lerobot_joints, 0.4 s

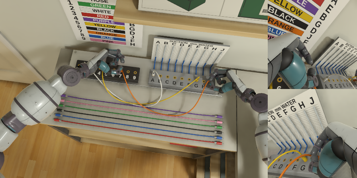R joints 107 54 -74 71 129 -39 10, 943 -289 76, -1 83 -56, 100 1 1, 0, tips 22 49 134, 28 66 136, 9 56 78. L joints 113 49 -82 84 122 -23 32, 933 123 138, 1 -91 -41, -100 -1 1, 3, tips 24 -41 133, 27 -75 136, 8 -54 93. Torso joints 291. Base. Camera 478 -9 1094, 34 6 -94, 16 -99 -1
{"right_j1.pos": 107.5, "right_j2.pos": 53.6, "right_j3.pos": -74.4, "right_j4.pos": 71.1, "right_j5.pos": 129.0, "right_j6.pos": -38.7, "right_j7.pos": 9.9, "right_grip.pos": 0, "right_thumb_x.pos": 22.5, "right_thumb_y.pos": 49.4, "right_thumb_z.pos": 134.4, "right_index_x.pos": 27.6, "right_index_y.pos": 66.4, "right_index_z.pos": 136.0, "right_middle_x.pos": 8.8, "right_middle_y.pos": 56.1, "right_middle_z.pos": 78.5, "left_j1.pos": 113.5, "left_j2.pos": 49.1, "left_j3.pos": -81.8, "left_j4.pos": 83.8, "left_j5.pos": 122.0, "left_j6.pos": -23.3, "left_j7.pos": 32.4, "left_grip.pos": 2, "left_thumb_x.pos": 23.9, "left_thumb_y.pos": -41.4, "left_thumb_z.pos": 133.1, "left_index_x.pos": 26.6, "left_index_y.pos": -75.2, "left_index_z.pos": 135.5, "left_middle_x.pos": 8.5, "left_middle_y.pos": -54.3, "left_middle_z.pos": 92.5, "t1.pos": 291.1, "forward.pos": 0.0, "left.pos": 0.0, "turn_left.pos": 0.0}

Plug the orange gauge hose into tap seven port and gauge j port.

{"right_j1.pos": 106.1, "right_j2.pos": 53.0, "right_j3.pos": -72.8, "right_j4.pos": 69.2, "right_j5.pos": 130.9, "right_j6.pos": -39.8, "right_j7.pos": 7.9, "right_grip.pos": 0, "right_thumb_x.pos": 26.4, "right_thumb_y.pos": 66.3, "right_thumb_z.pos": 124.4, "right_index_x.pos": 30.5, "right_index_y.pos": 51.3, "right_index_z.pos": 127.0, "right_middle_x.pos": 8.8, "right_middle_y.pos": 56.0, "right_middle_z.pos": 78.6, "left_j1.pos": 113.5, "left_j2.pos": 49.0, "left_j3.pos": -81.8, "left_j4.pos": 83.6, "left_j5.pos": 122.0, "left_j6.pos": -23.3, "left_j7.pos": 32.4, "left_grip.pos": 2, "left_thumb_x.pos": 24.2, "left_thumb_y.pos": -41.1, "left_thumb_z.pos": 133.7, "left_index_x.pos": 26.6, "left_index_y.pos": -75.0, "left_index_z.pos": 135.6, "left_middle_x.pos": 8.5, "left_middle_y.pos": -54.4, "left_middle_z.pos": 92.2, "t1.pos": 291.0, "forward.pos": 0.0, "left.pos": 0.0, "turn_left.pos": 0.0}
